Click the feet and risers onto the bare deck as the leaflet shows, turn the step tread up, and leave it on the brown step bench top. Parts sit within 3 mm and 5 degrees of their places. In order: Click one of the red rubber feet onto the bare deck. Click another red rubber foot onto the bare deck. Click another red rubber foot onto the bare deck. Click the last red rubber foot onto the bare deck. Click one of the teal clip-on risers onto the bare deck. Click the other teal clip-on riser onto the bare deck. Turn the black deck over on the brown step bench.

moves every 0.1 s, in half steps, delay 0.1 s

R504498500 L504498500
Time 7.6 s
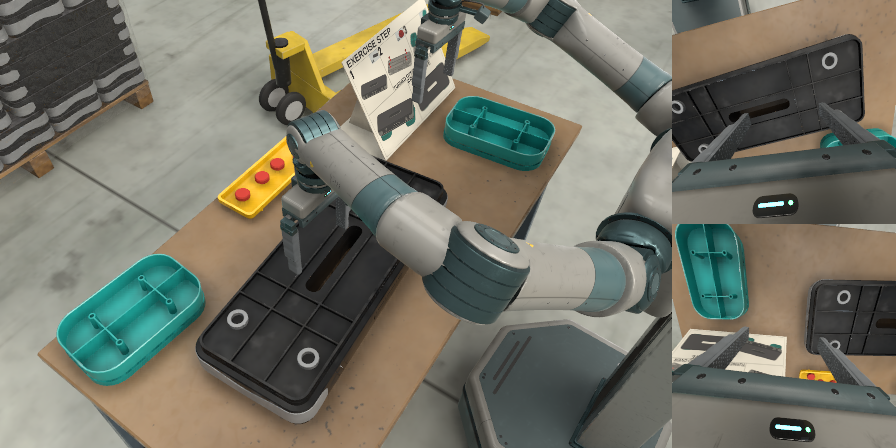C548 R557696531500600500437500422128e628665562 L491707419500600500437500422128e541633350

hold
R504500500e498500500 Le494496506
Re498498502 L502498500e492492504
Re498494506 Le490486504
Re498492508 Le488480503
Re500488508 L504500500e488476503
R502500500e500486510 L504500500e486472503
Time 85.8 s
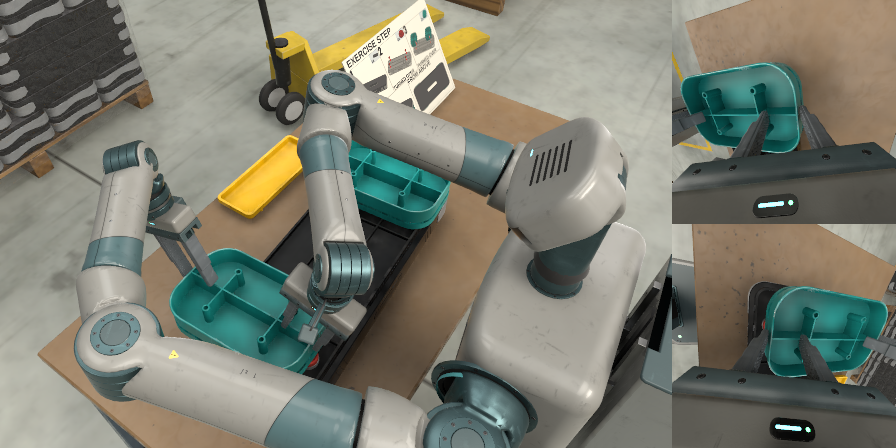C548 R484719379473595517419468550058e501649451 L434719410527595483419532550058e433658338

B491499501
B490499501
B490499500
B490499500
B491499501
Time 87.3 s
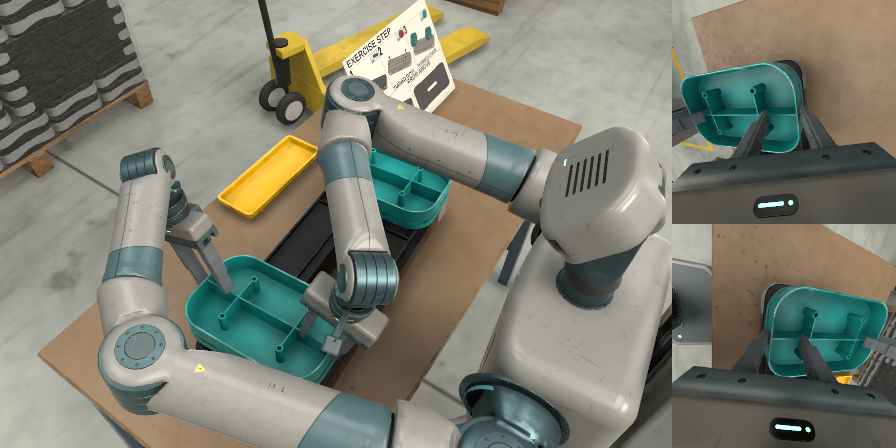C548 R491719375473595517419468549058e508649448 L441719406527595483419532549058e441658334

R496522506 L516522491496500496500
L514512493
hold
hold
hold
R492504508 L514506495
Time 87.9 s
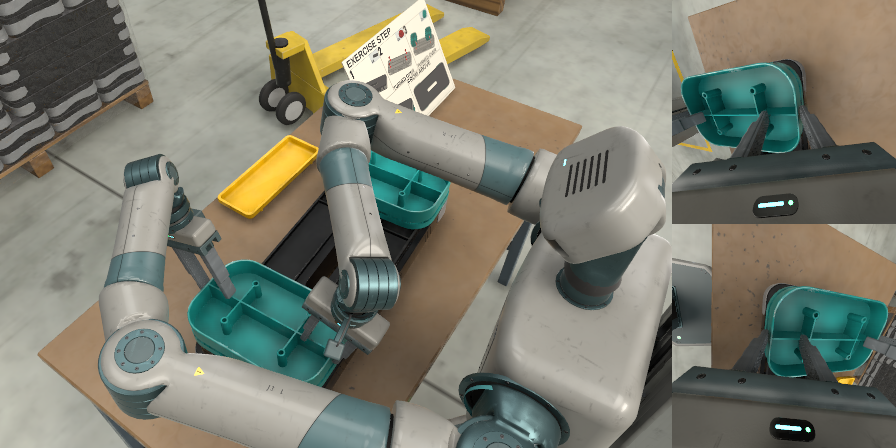C548 R492723375473595516419468549058e507651448 L442722406527595483419532549058e441660333

R492512508 L514514495
R492518508 L514520495
R492520508 L514522495
R492520508 L514522495
R492518508 L514520493
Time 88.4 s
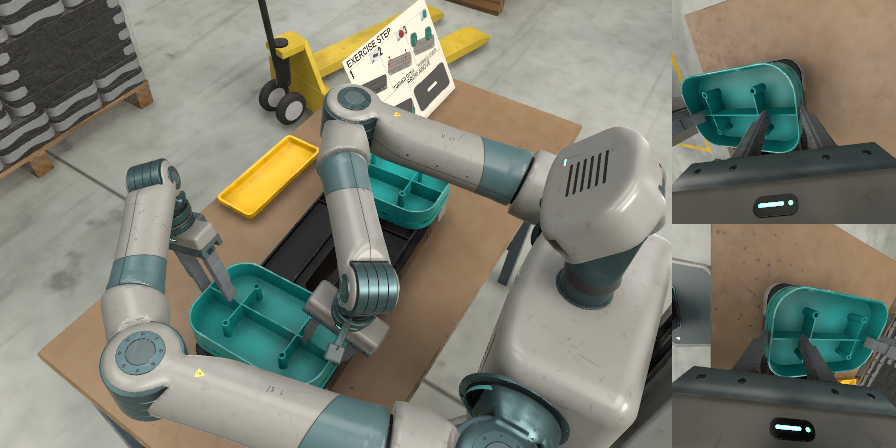C548 R492726375473595516419468549058e507654448 L442726406527595483419532549058e440663333

R492518508 L512520493
R492516508 L512518493
R492514508 L514516493
hold
L514512493
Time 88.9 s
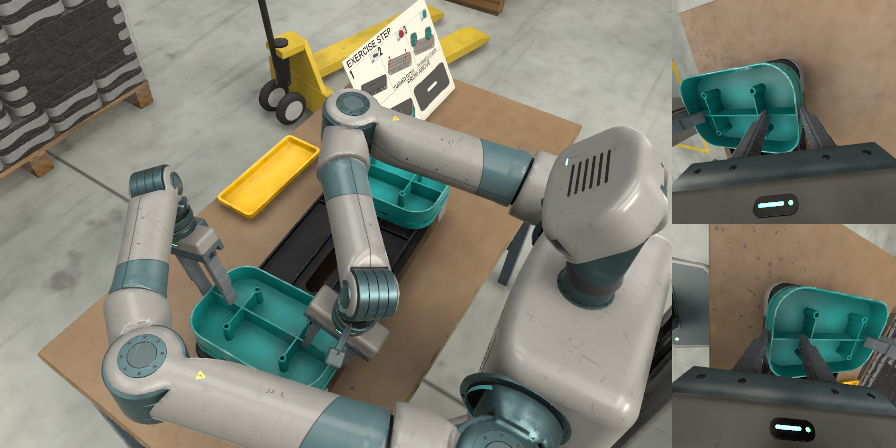C548 R492729375472595517419468549057e507656448 L442728406526595484419531549058e440664333

hold
hold
R492498508 L514502493
R492490508 L514494495
R492488508 L514492495
hold
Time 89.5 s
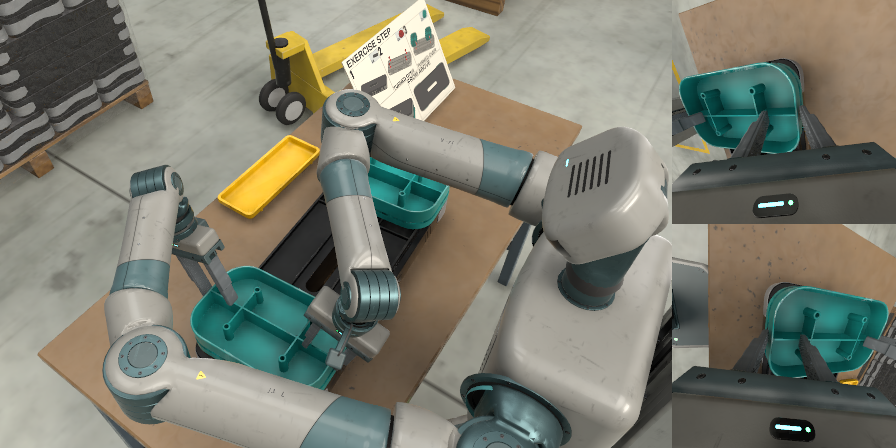C548 R492729375472595517419467549058e507656447 L442729406527595483419532549058e440664334

hold
hold
R506486500 L502490502
R518480493 L490484508
R520456491 L486458511e511478529
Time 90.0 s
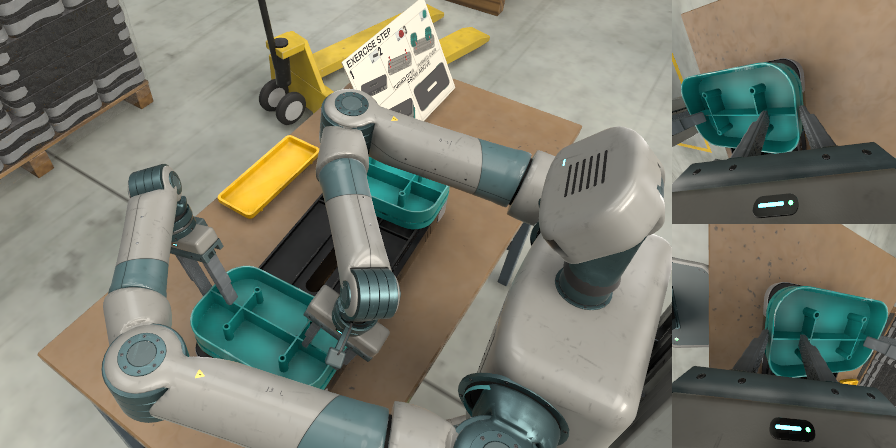C548 R492729375472594517420467549056e507655447 L441728406528594482419533549056e440664334

R522438497 L488436507500500498500
R519434529496500502500 L496432494506500500500
R525446565490498502500 L503444478512498499500
R531466599484498503500 L506464468518496497500
R534482619482496503500 L510482461520496497500
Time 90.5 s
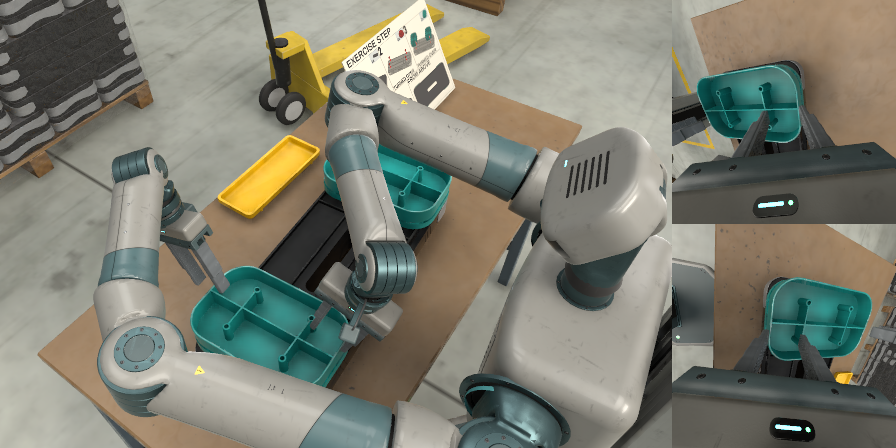C548 R497717382469594513420467550056e513649458 L440716404529595488419531550056e440658330

R536494628480498501500 L512492457522496497500
R538498628480498501500e644542671 L514496455522498497500
R538500628482498501500e664542665 L512496455522496495500
R538498628482496503500e683544650 L512496455522496495500
R538498628482496503500e696550631 L512496453522496495500
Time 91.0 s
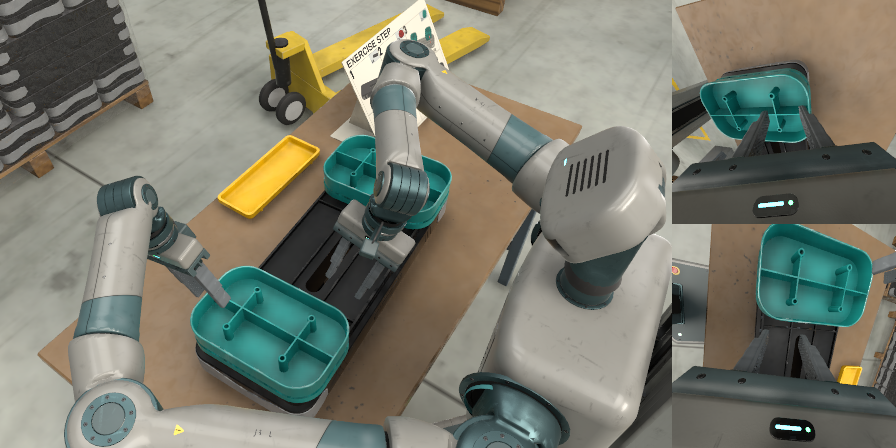C548 R503716407468595500419473552056e535655487 L441716396531595502419526552056e437660314

R536496628480498503500e712550614 L512494455522498497500
R538498628480498503500e718544590 L512496455522498497500
R538498628480498503500 L512496455522496497500e506516412
R542498628482498503500 L510496455522496495500e508520414
R544496626482496503500 L510494457520496495500e510516421
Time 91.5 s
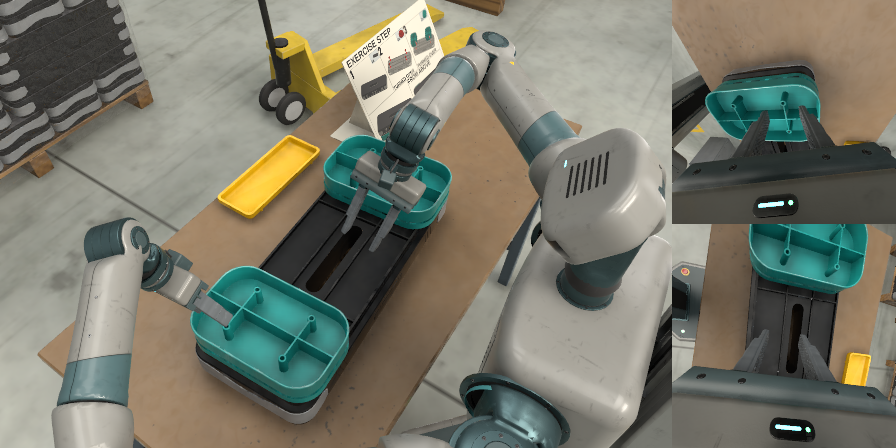C548 R511716434466593485418479554056e580664510 L443715387533593518418518554056e436665294

R546496626482496503500 L508494460520498495500
R548496624480496503500 L508496460520498497500
R550494624480498503500 L508496462518498497500
R552494622482498503500 L508496462518496497500
R554496622482498503500 L508494464518498497500
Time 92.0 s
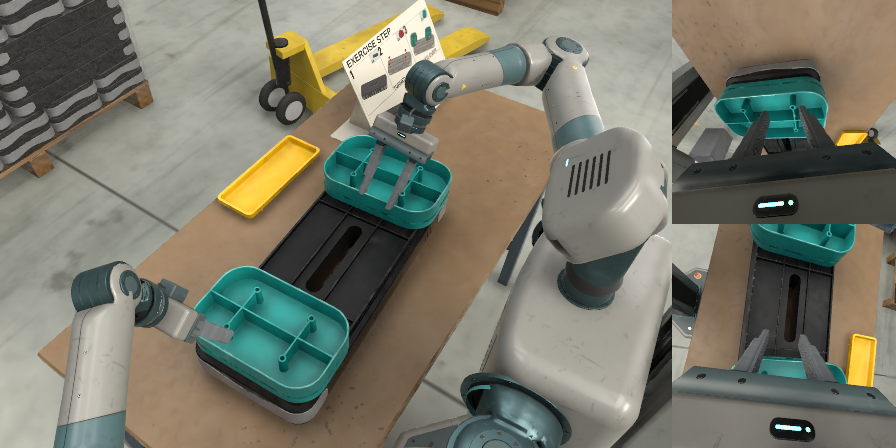C548 R522715463465589469417486555056e625669511 L445714378534588533417512554056e440669274

R554496622482496503500 L510496461518498497500
R554496622482496503500 L508496462518498497500
R554494622482496503500 L508496462518496497500
R554494622482498503500 L508496462518496497500
R554494622480498503500 L508494462518498497500
